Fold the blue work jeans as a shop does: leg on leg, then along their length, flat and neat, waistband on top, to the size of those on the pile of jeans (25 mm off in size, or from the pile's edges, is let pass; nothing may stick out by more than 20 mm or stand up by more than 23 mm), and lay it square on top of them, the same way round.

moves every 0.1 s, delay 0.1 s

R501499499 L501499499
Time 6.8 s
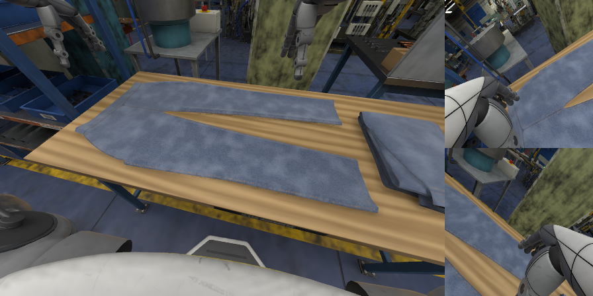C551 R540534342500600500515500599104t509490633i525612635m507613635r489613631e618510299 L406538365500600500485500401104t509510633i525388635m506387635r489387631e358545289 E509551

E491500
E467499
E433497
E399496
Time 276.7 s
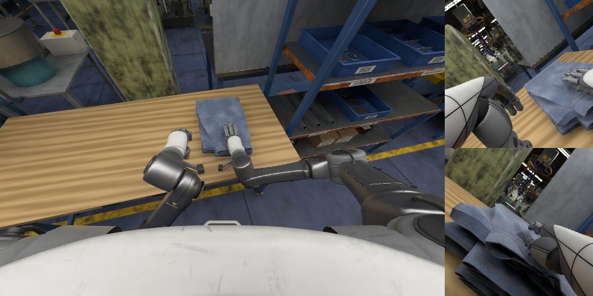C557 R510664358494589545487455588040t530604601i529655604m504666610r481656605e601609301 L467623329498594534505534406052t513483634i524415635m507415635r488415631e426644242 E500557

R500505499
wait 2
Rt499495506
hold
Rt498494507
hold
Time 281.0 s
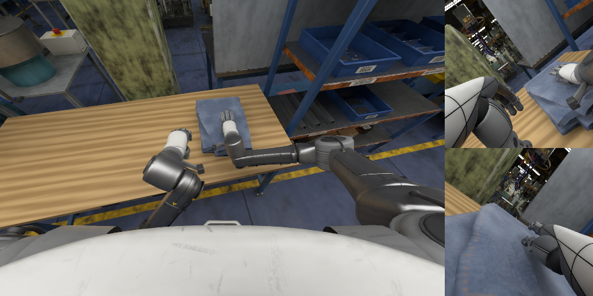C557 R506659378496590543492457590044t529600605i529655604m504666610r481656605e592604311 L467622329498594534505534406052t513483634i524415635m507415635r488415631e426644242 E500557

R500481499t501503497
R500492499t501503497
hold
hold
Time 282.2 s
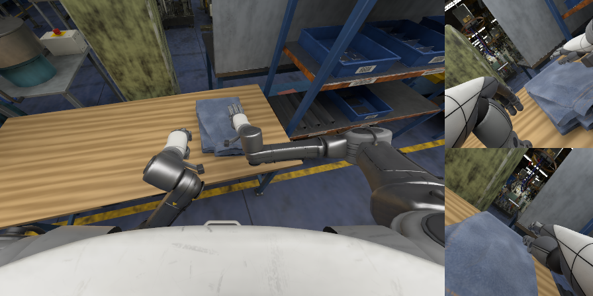C557 R517642370494592538484461591040t530604601i529655604m504666610r481656605e610592309 L467623329498594534505534406052t513483634i524415635m507415635r488415631e426644242 E500557

R522485485497497499500
R523487485497497499500
R523489484497497499500
R523489484497497499500
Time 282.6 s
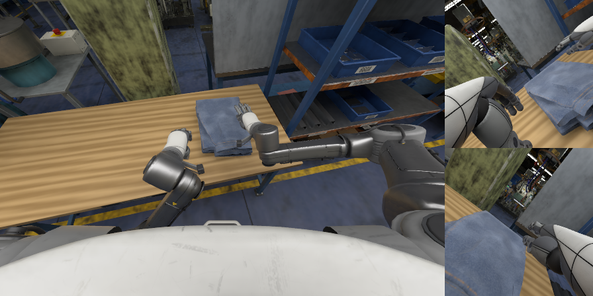C557 R526636364493594535480465591040t530604601i529655604m504666610r481656605e620584305 L467623329498594534505534406052t513483634i524415635m507415635r488415631e426644242 E500557

R522489484498496499500e524478486
R523488485498496500500
R523488485497497500500
R523489484497497499500
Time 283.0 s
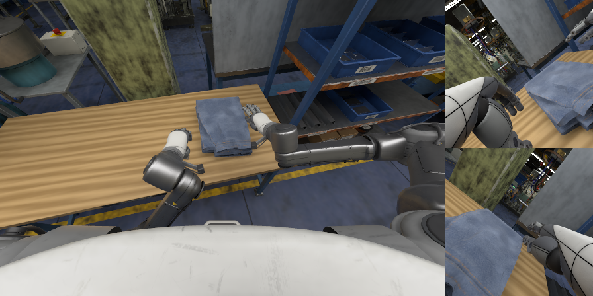C557 R536632358492595531475468591040t530604601i529655604m504666610r481656605e631576298 L467623329498594534505534406052t513483634i524415635m507415635r488415631e426644242 E500557

R522488484497497499500
R523488485497497499500
R522488485497497499500
R523489484497496499500
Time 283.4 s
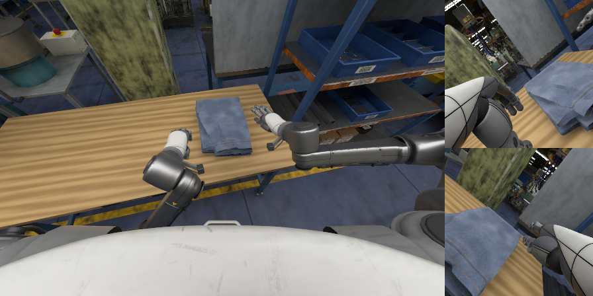C557 R545627352492596527470472591040t530604601i529655604m504666610r481656605e640566290 L467623329498594534504534406052t513483634i524415635m507415635r488415631e426644242 E500557

R523489484497496499500e517469477
R521489485497497499500
R513492491
R504497496
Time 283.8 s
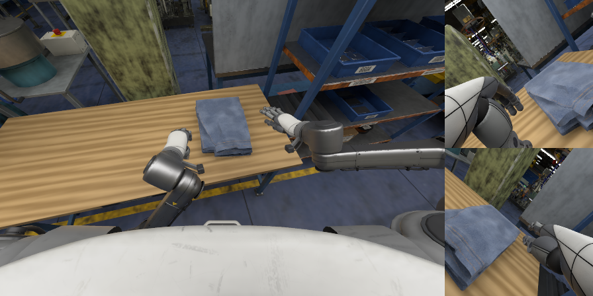C557 R555623346492597523465475590040t530604601i529655604m504666610r481656605e647555280 L467623329498594534504534406052t513483634i524415635m507415635r488415631e426644242 E500557

hold
hold
hold
Rt498491509i499495506m500497503
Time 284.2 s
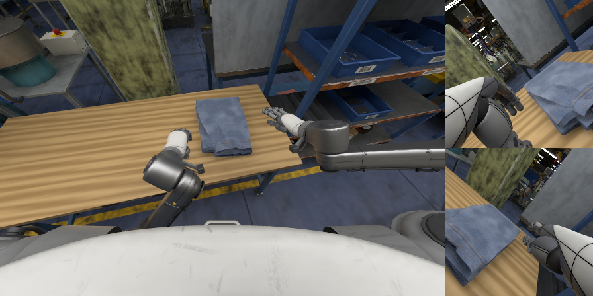C557 R556623345492597522465476591040t530604601i529655604m504666610r481656605e647554279 L467623330498594534505534406052t513483634i524415635m507415635r488415631e426644242 E500557

Rt491461529i499487514m501486513r501494506
Rt484424535i497471524m502470521r504486513
Rt482403521i497464523m502460518r506469521
Ri498473515m501466512r506470518
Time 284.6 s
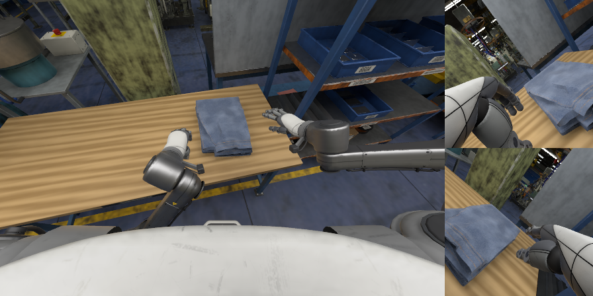C557 R556623345492597522465476591054t525581621i528646615m505656619r482652609e647554279 L467623329498594534504534406052t513483634i524415635m507415635r488415631e426644242 E500557

Rt493457495i499486506m500480505r503476511
Rm500490502r501486505
hold
Rt500501500i500495501m500496500r500495501
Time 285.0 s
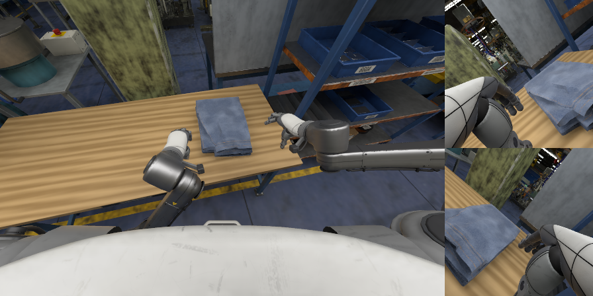C557 R556623345492597522465476591104t509492634i525613635m506615636r488616631e647554279 L467623329498594534505534406052t513483634i524415635m507415635r488415631e426644242 E500557

R495500499500501500500t501506501i500492501m500494500r500494500
R490501499499502500500t501506500
R484502498498503501500t501505500i500496500m500495500r500496500
R478504498498505501500t500501500i500501500m501500500r500496500
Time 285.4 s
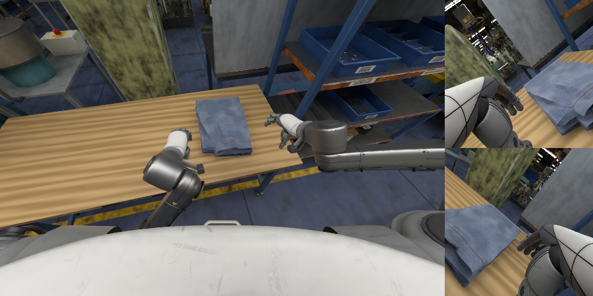C557 R555623345492597522466476591096t509495634i525606636m506609635r488609631e646555281 L467623330498594534504534406052t513483634i524415635m507415635r488415631e426644242 E500557

R473505498497506501500t500505501i500497500m500497500
R470505497497507500500t500501500i500499500m500499500r500499500
R469506497497507500500t500502500i499500500r500499500e474522533
R469506497497507500500t500508500i500497500m500498500
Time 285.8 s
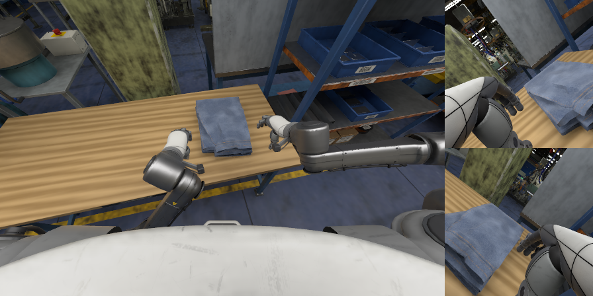C557 R545625344492598518474480595088t510500634i525603636m506606635r488605631e640564290 L467623329498594534505534406052t513483634i524415635m507415635r488415631e426644242 E500557

R469506498496507501500t500499500i500500499
R469506498496507501500i500501500
R469505498497507500500
R469505497497507500500e465520526
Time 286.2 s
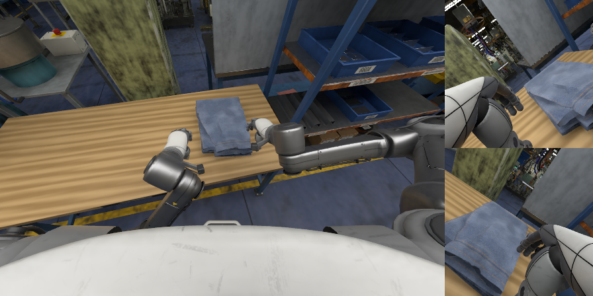C557 R534628343492599514483484597085t511502634i525602635m506604635r488604631e628573302 L467623329498594534505534406052t513483634i524415635m507415635r488415631e426644242 E500557

R469506497497507500500e466518524
R470508497497506501500e466517520
R473512497e470516514
R478518498
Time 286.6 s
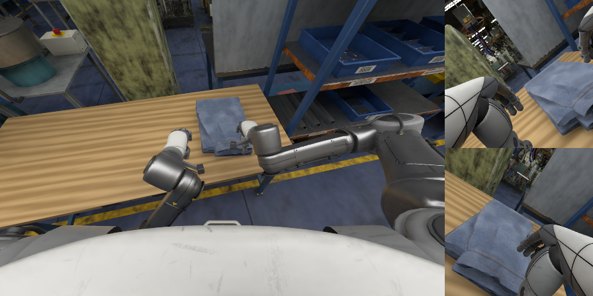C557 R520631342492599510494490599089t510499634i525604636m506604635r488604631e614581312 L467623329498594534505534406052t513483634i524415635m507415635r488415631e426644242 E500557

R481519498500500500500
R484517498
R488513498
R491509498
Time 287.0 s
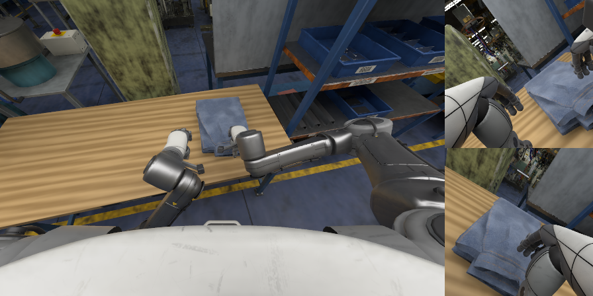C557 R512638342492599509495490599089t510499634i525604636m506604635r488604631e605588314 L467623329498594534505534406052t513483634i524415635m507415635r488415631e426644242 E500557

R495504499
hold
hold
hold
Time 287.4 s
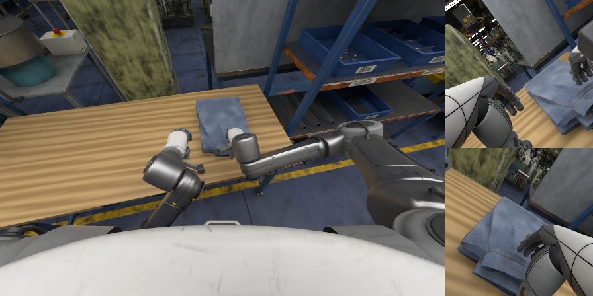C557 R509641342492599509495490599089t510499634i525604636m506604635r488604631e603590314 L467623329498594534505534406052t513483634i524415635m507415635r488415631e426644242 E500557

hold
hold
R501499499
hold
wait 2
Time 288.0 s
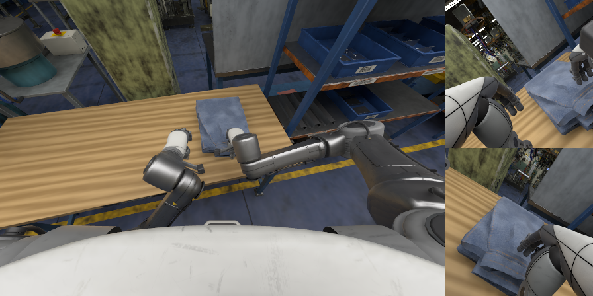C557 R510641342492599510495490599089t510499634i525604636m506604635r488604631e603590314 L467623329498594534505534406052t513483634i524415635m507415635r488415631e426644242 E500557

R500505499
R500511499
R500514499e498505498
R499513499e498504499
R500511499
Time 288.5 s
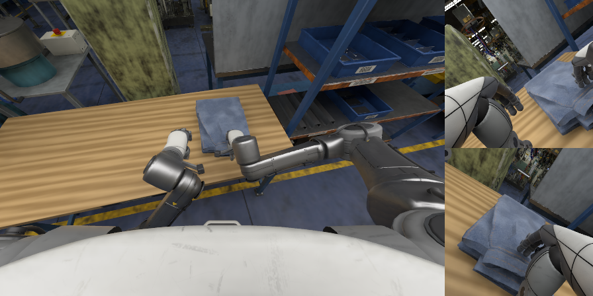C557 R510645342492599509495490599089t510499634i525604636m506604635r488604631e603592313 L467622329498594534505534406052t513483634i524415635m507415635r488415631e426644242 E500557

R500510499
R500509499
R500508499
R500507499
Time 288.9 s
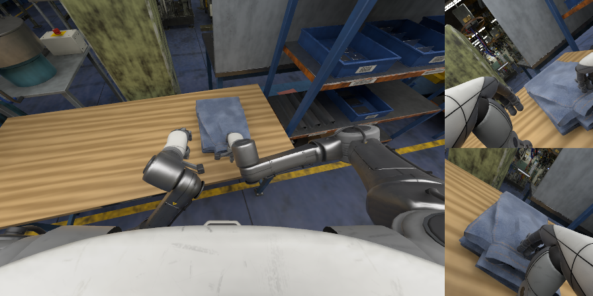C557 R510649342492599509495490599089t510499634i525604636m506604635r488604631e603594312 L467622329498594534505534406052t513483634i524415635m507415635r488415631e426644242 E500557

R500505499i500499500
R500504499
R500504499
hold
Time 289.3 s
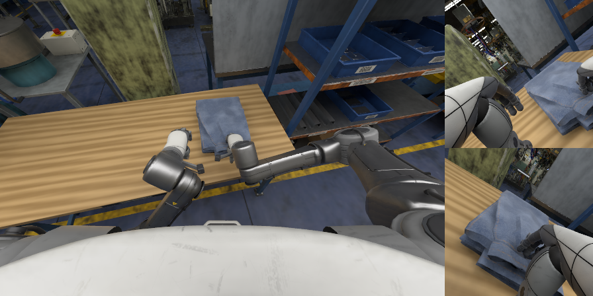C557 R510651342492599510495489599089t510499634i525604635m507604635r488604631e603595312 L467622329498594534505534406052t513483634i524415635m507415635r488415631e427644243 E500557

Ri501498500
hold
hold
R500499499i500498500
R500495498
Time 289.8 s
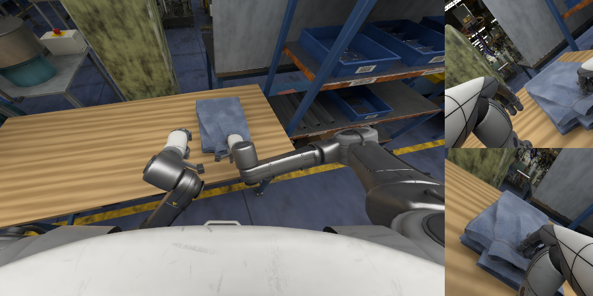C557 R510652342492599511495489599089t510499634i525604635m507604635r488604631e603595312 L467622329498594534505534406052t513483634i524415635m507415635r488415631e426644243 E500557

R500490499
R500486499e500490506
R500480499m499500500e500486508
R501477499i500500501
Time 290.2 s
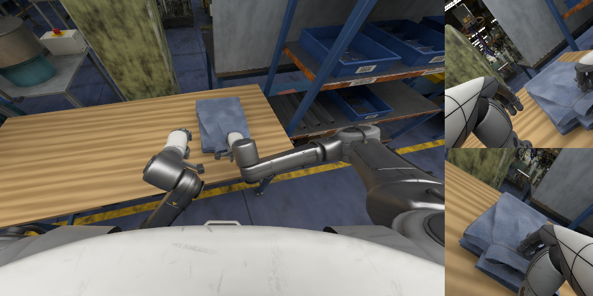C557 R510647342492599510495490599088t510499634i525603635m507604635r488604631e603593312 L467622329498594534505534406052t513483634i524415635m507415635r488415631e426644242 E500557

R506476499i500501500
R512478499m501500500
R516479500
R517480500
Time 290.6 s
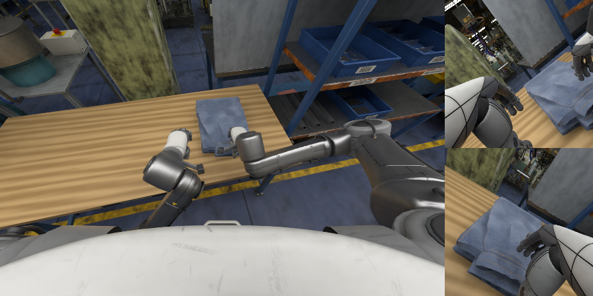C557 R513638342492599510495490599088t510499634i525603635m506604635r488604631e606588314 L467623329498594534505534406052t513483634i524415635m507415635r488415631e426644242 E500557

R517481500e517481498
R517483500501499499500
R520487500502497499500
R523491500503495499500
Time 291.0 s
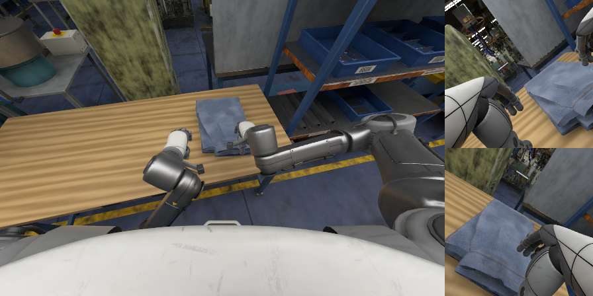C557 R520631343493599510494489599088t510499634i525603635m507604635r488604631e613581312 L467623329498594534505534406052t513483634i524415635m507415635r488415631e426644242 E500557

R525494500503494499500
R525494500503494499500
R525494500503494499500e528481480
R525494500503494499500e528479479
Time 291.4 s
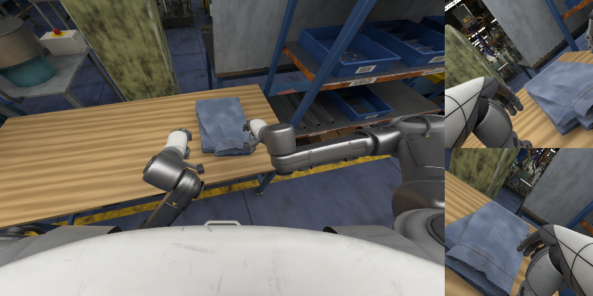C557 R531628343493599514486485598088t510499634i525603635m507604635r488604631e624576305 L467623329498594534504534406052t513483634i524415635m507415635r488415631e426644242 E500557

R524493500503494500500
R524493500502494500500
R525493501502494500500
R525494501503494499500
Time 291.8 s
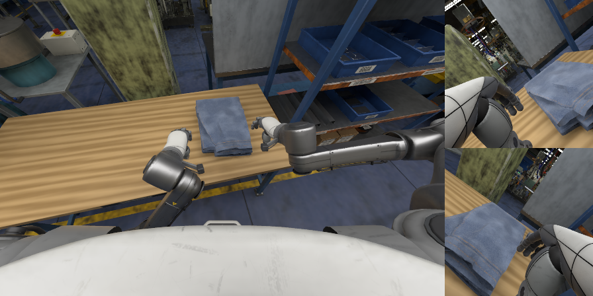C557 R541626344492598517477482596088t510499634i525603635m507604635r488604631e635567296 L467622329498594534504534406052t513483634i524415635m507415635r488415631e426644242 E500557

R524494500503495499500
R524494500503495499500
R524493501503494499500e516478475
R523494500503494500500e514476476
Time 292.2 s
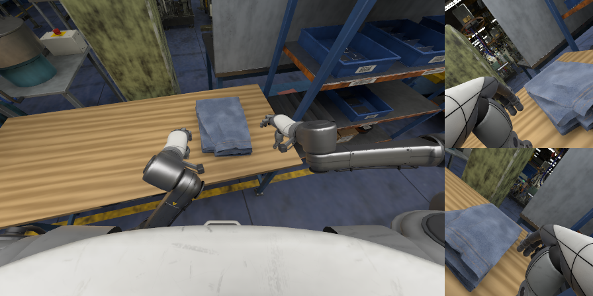C557 R551624345492598521469478592088t510499634i525603635m507604635r488604631e644559285 L467622329498594534504534406052t513483634i524415635m507415635r488415631e426644242 E500557

R514495500e508485485
R505498499
hold
hold
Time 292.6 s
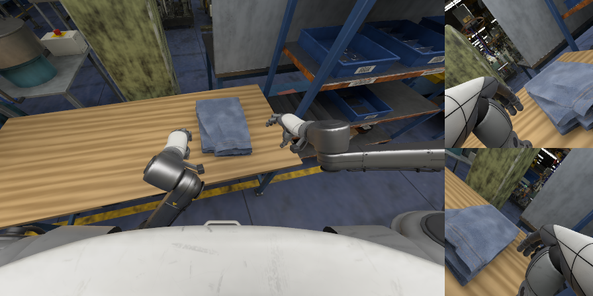C557 R556623345491597522465476591088t510499634i525603635m507604635r488604631e648554278 L467623330498594534504534406052t513483634i524415635m507415635r488415631e426644242 E500557

hold
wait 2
R498499499
hold
hold
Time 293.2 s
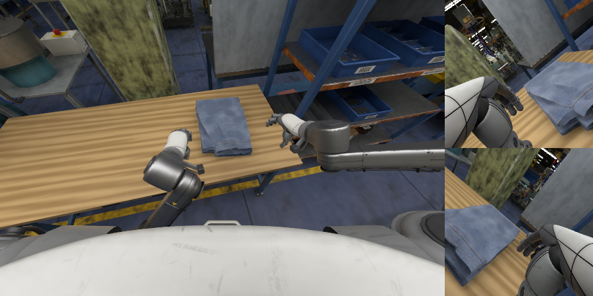C557 R556623345491597522465476591088t510499634i525603635m507604635r488604631e648554278 L467623329498594534504534406052t513483634i524415635m507415635r488415631e426644242 E500557

hold
B496500500
B485500500
B470500500
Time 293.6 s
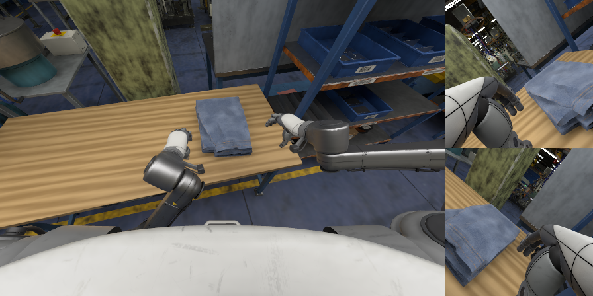C557 R556623345491597522465476591088t510499634i525603635m507604635r488604631e648554278 L467623329498594534505534406052t513483634i524415635m507415635r488415631e426644242 E500557

B455500500
B446500500
B442500500
B444500500
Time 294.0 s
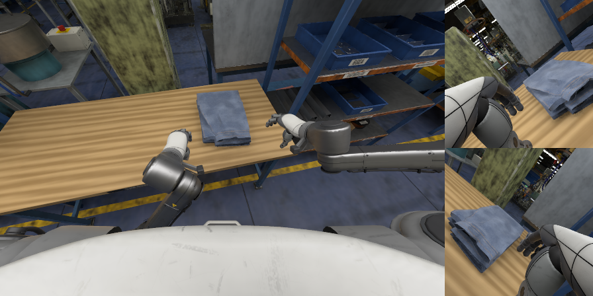C557 R556622344491597523465476591088t510499634i525603635m507604635r488604631e648554281 L467623329498594534505534406052t513483634i524415635m507415635r488415631e426644245 E500557

B453500500
B466500500
B482500500
hold
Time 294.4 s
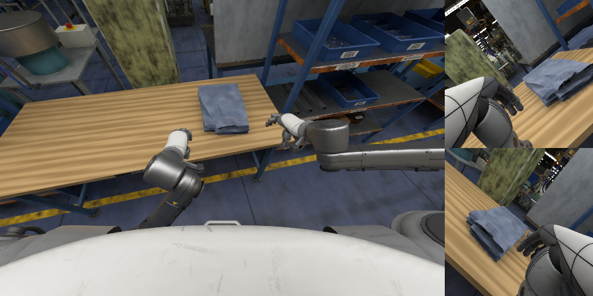C557 R556623346491597523465476591088t510499634i525603635m507604635r488604631e647554282 L467623330498594534505534406052t513483634i524415635m507415635r488415631e426644245 E500557

hold
hold
hold
hold
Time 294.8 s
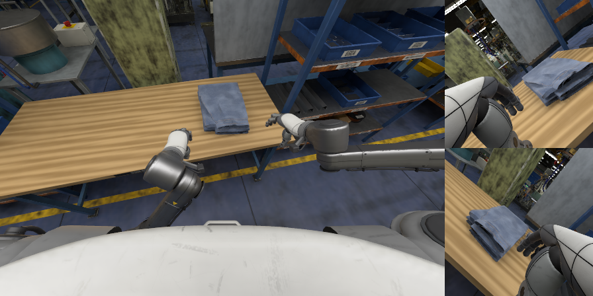C557 R556623345491597522465476591088t510499634i525603635m507604635r488604631e647554278 L467623330498594534504534406052t513483634i524415635m507415635r488415631e426644241 E500557

hold
hold
hold
hold
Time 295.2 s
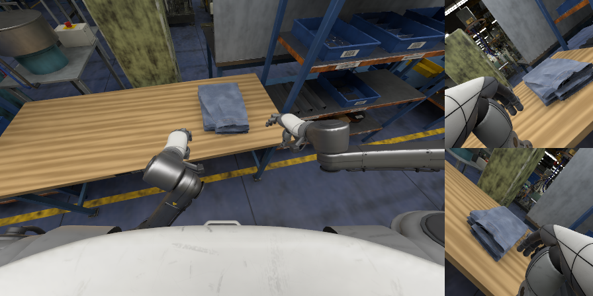C557 R556623345491597522465476591088t510499634i525603635m507604635r488604631e648554279 L467623330498594534505534406052t513483634i524415635m507415635r488415631e426644242 E500557

hold
hold
hold
hold
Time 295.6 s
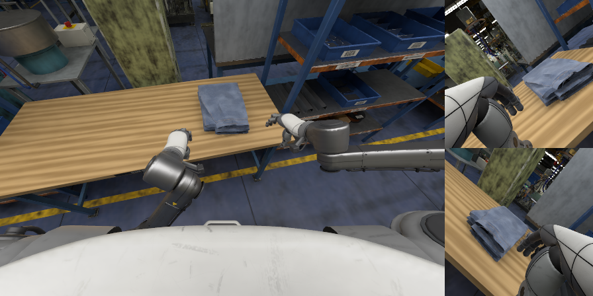C557 R556623345491597522465476591088t510499634i525603635m507604635r488604631e648554279 L467623329498594534504534406052t513483634i524415635m507415635r488415631e426644242 E500557

hold
hold
hold
hold
